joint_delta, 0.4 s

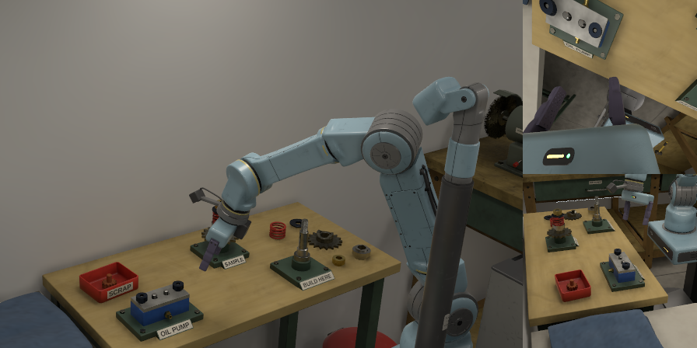R joints -75 19 -45 110 14 45 149, 440 310 167, 25 22 -95, 59 -81 -3, 69. Torso joints 449. Base. Camera -824 1228 1029, 71 -58 -40, -61 -79 6

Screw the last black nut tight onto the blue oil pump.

R484454500537493451483502
